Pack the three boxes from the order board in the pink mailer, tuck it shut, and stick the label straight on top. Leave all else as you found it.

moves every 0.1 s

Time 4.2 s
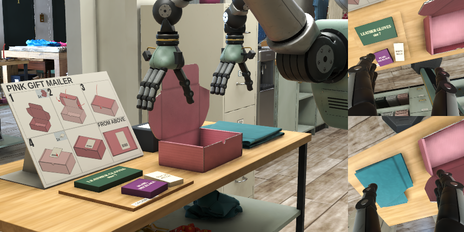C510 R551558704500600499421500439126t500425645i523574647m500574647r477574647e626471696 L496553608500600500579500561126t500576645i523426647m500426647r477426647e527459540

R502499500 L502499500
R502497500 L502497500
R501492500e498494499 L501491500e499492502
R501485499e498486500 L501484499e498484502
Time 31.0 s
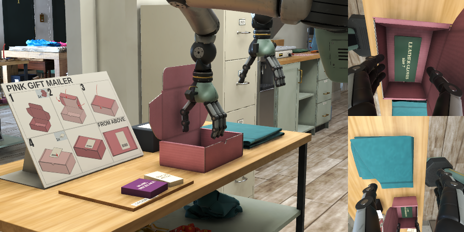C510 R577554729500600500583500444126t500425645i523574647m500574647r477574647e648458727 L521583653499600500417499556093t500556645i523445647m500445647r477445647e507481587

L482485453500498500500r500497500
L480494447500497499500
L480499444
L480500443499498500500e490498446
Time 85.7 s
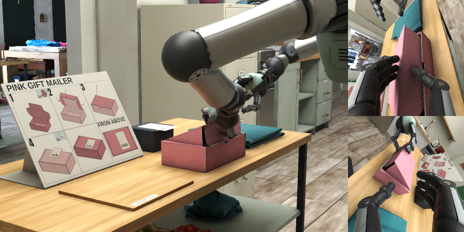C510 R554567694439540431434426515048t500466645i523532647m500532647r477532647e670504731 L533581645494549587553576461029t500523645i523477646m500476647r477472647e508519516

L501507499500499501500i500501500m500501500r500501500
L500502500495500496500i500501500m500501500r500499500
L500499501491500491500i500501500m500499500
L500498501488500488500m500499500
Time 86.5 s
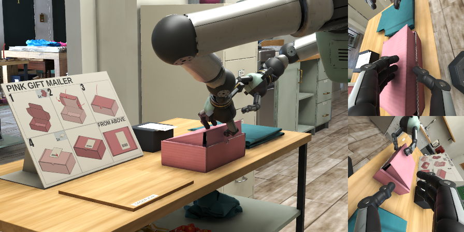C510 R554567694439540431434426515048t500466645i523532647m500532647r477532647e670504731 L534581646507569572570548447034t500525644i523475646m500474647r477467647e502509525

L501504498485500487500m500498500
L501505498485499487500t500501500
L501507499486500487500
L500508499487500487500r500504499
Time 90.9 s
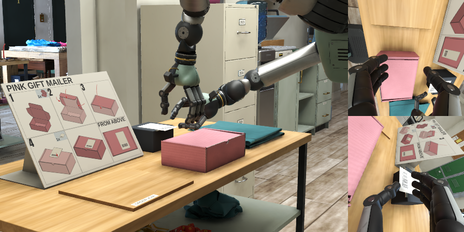C510 R505584698416534458450420533024t500478645i523520647m500520647r477521646e636525726 L503568636488599508419486556079t500549645i523452647m500452647r477452647e507457567

R488512492502501503500t500504500i500496500m500495500r500496500
R487507492i500496500
R488504493t500501500i500498500m500499500r500499500
R491502494500500500500t500506498i500496499m500497499r500497499
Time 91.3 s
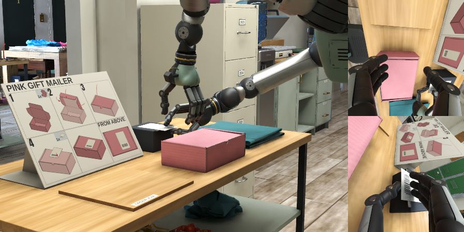C510 R499588695415533459453418532017t500481645i523516647m500516647r477517646e630529723 L503568636488599508419486556079t500549645i523452647m500452647r477452647e507457567

R496501497t500501500i500499500m500499500r500500501
Rt500505498i500497499m500496499r500497499
Rt500508497i500495498m500495498r500494498
Rt500507497i500496498r500494498
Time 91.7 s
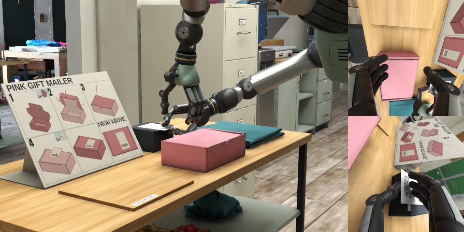C510 R498589695415533459453418532009t500486643i523513646m500513646r477518646e629530722 L503568636488599508419486556079t500549645i523452647m500452647r477452647e507457567

Rt500510496i500495498m500495498r500492498
Rt500508497i500496499m500496499r500492498
Rt500507497i500496499m500496499r500491497
Rt500506498i500496499m500495499r500491497
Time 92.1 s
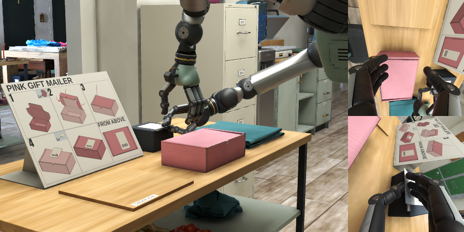C510 R498588695415532459453418532000t500493640i523508644m500510645r477516646e629530722 L503568636488599508419486556079t500549645i523452647m500452647r477452647e507457567

hold
Rm500494499r500491498
R502501499t500505498i500498500m500493498
R503498498r500491498
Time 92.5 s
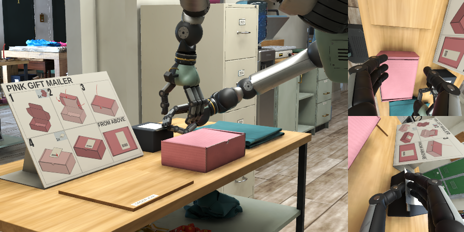C510 R498588695415532459453418532000t500494641i523506644m500510645r477515646e629530722 L503568636488599508419486556079t500549645i523452647m500452647r477452647e507457567

R504494497t500506498i500498500m500493498r500491497
R505486496i500497499e503491505
R508478494t500507497m500492497r500494498e505487507
R508471495t500502499i500499500m500495498r500501501
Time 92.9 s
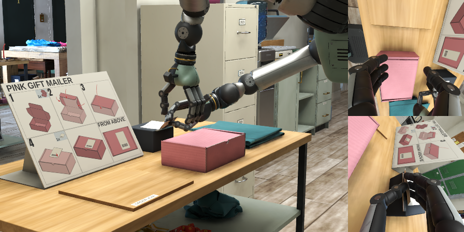C510 R499583694415533459453418532000t500495641i523504644m500509645r477508644e631526725 L503568636488599508419486556079t500549645i523452647m500452647r477452647e507457567

R508468493m500494498
R510469490499501501500t500502500
R515472484498502503500r500497499
R523479473497503505500i500500501
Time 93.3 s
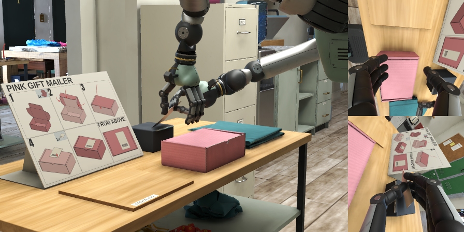C510 R504570689414531460455418534000t500495641i523504644m500509646r477510645e639522728 L503568636489599508419486556079t500549645i523452647m500452647r477452647e507457567

R528485464496505507500t500503499r500496499e524507500
R532492457495505507500t500504498i500499500m500493497
R531498457495504506500t500506497i500498499m500492497r500497499
R529503460495503504500t500507496i500497498m500491496
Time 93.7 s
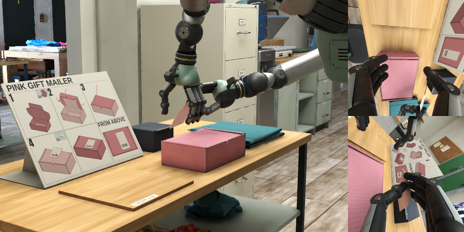C510 R517566672409520465465417543000t500495642i523504645m500509646r477507645e649526727 L503568636488599508419486556079t500549645i523452647m500452647r477452647e507457567

R526507465495502501500t500508496
R523510472496501499500t500506498i500498500m500491497r500499500e508510495
R520512479497499498500t500504499i500501501m500492497e506506497
R517514484496499497500e504504498
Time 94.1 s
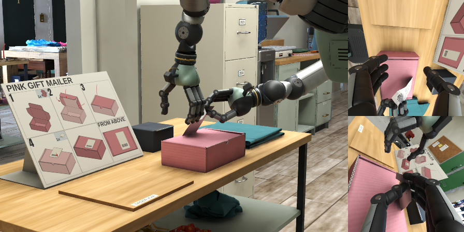C510 R527570660408519465465420548000t500495642i523503644m500509646r477507645e654531724 L503568636488599508419486556079t500549645i523452647m500452647r477452647e507457567

R514515488495499495500m500491496e503503498
R511516491495498494500r500499500
R508515493495498494500
R505512495496499495500
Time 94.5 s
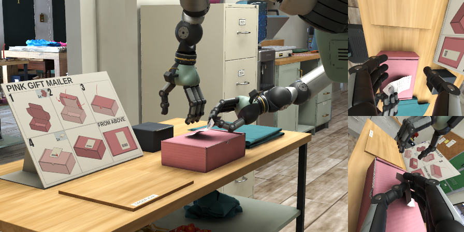C510 R532577656411523462458427554000t500495642i523503644m500509646r477507645e656532724 L503568636488599508419486556079t500549645i523452647m500452647r477452647e507457567

R504508497497499496500
R503504498
hold
hold
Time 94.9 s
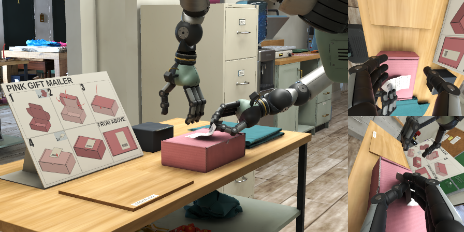C510 R533579656412526460455430555000t500495642i523503644m500509646r477506645e656532724 L503568636488599508419486556079t500549645i523452647m500452647r477452647e507457567

R500499499500500500500 L498502513
Rt500503499i500501501m500492497r500501501 L495506528
R499499500t500502500i500502502r500502501 L495509540500501500500
R499499500500501500500t500501500i500503502m500493497r500500499 L495511548
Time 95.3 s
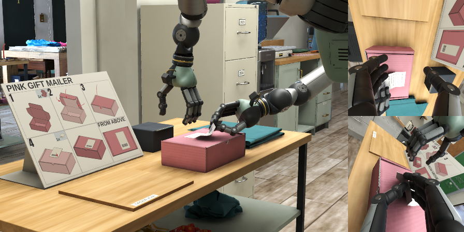C510 R533579656412526460455430555000t500495642i523503645m500509646r477507646e656532724 L501570647489599508419486557079t500549645i523452647m500452647r477452647e508461577

R500499500t500500501r500500499 L500512547
Rm500494498 L507512541
Rm500495498r500500501 L512512532
Rt500499500m500497499r500501501 L515513525
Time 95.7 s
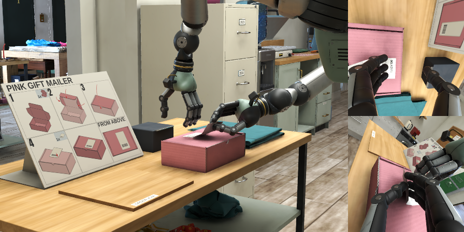C510 R533579656412526461455430556000t500494643i523505646m500508646r477507645e656532724 L503576666489599507419487557079t500549645i523452647m500452647r477452647e514468594

Rt500498500m500498499 L513513517
Rt500499500 L509512510
L505509504
L502507500501500500500e502504504
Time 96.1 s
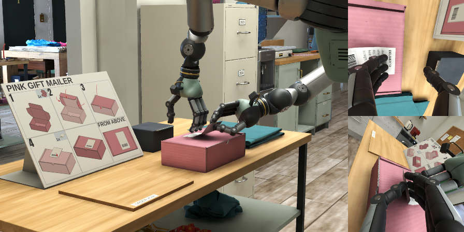C510 R533579656412526461455430556000t500492644i523506646m500508646r477508646e656532724 L507582672489599508419486557079t500549645i523452647m500452647r477452647e517473600

hold
Rt500501500
Rm500498500
hold
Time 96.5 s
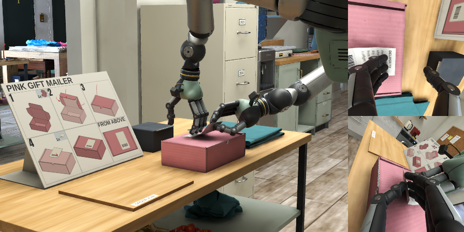C510 R533579656412526461455430556000t500492644i523506646m500508646r477508646e656532724 L507583672489599508419486557079t500549645i523452647m500452647r477452647e517473601

L500500499
Ri500499500 L500502499
L501505499
L501506498
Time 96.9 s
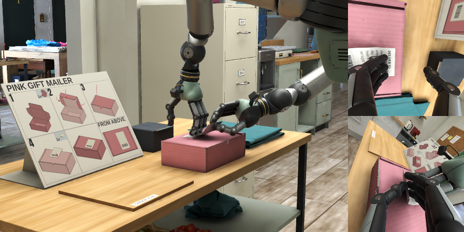C510 R533579656412526461455430556000t500492644i523505646m500508647r477508646e656532724 L507584672489599508419486557079t500549645i523452647m500452647r477452647e517474601

Rt500502499r500499500 L500506498
L500508498
Rr500499500
Lm500499500
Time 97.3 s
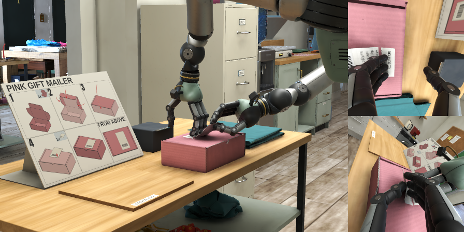C510 R533579656412526461455430556000t500492644i523505646m500508647r477508646e655533724 L508584672490599508419487557079t500549645i523453646m500453646r477452646e517474601

Rt500503499m500497499 Li500499500
Rt500502499r500500501
hold
Rm500498499 Li500499501
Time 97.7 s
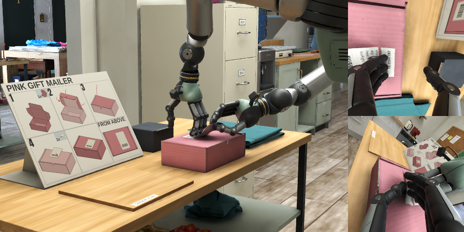C510 R533579656412526461455430556000t500492644i523505646m500508647r477508647e655533724 L507585672490599507419488557079t500549645i523453646m500453646r477452646e517475601

Rt500501500m500499500r500500499 L501508498m500498501
Rt500499500m500501500
Ri500501500 Li500498501r500500501
Rt500498500i500502500m500501500r500501500
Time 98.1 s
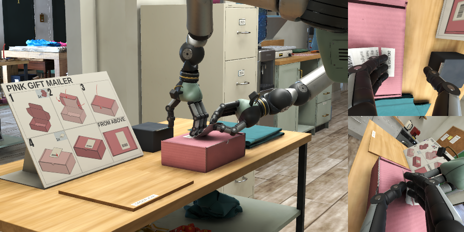C510 R533579656412526461455430556000t500492644i523505646m500508647r477509646e655532724 L507585672490599507419488557079t500549645i523453646m500453646r477452646e517475602

Rm500502500r500502500
Rt500496500i500504500m500504500r500504500 Lr500499501
Rt500491500i500509500m500507500r500507500
Rt500487500i500511500m500508499r500508500 Lm500497501
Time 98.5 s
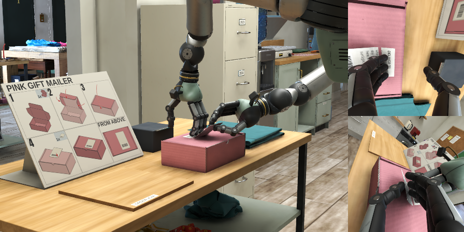C510 R533579656412526461455430556005t500489644i523509646m500512647r477512646e655532724 L507584672490599507419488557079t500549645i523453647m500453647r477452647e517475602

Rt500486501m500506500
Rt500488501i500505501r500503500 Li500497501
Rt500491501
Rt500492501i500502500m500502500r500501500
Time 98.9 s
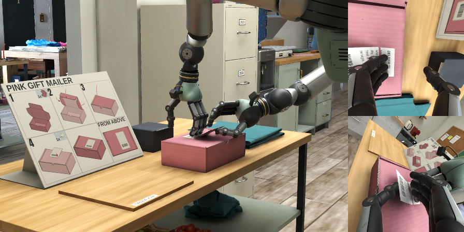C510 R533579656411526461455430556023t500477644i523518647m500517647r477518646e656532724 L507584672490599507419488557079t500549645i523452647m500452647r477452647e517475602

R502499495t500495501 L501509498
R504499494i500501500 Li500497500
R507499491499499500500t500498501
R510498490499498500500t500499501 L501508498m500498500r500501500
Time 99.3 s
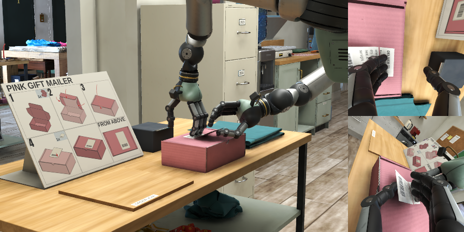C510 R534580655411526461455430556027t500474645i523519647m500519647r477519646e656533723 L508584672491599507419489557081t500549645i523451647m500450647r477450647e518475602

R513498492t500500501 Li500499500
R515498496499497500500t500497500i500504500m500504500r500504500 Li500501500r500504500
R515498508500497499500t500500499 Li500503501m500503501r500505501
R515497515500496499500t500502499 Lm500503501r500505501
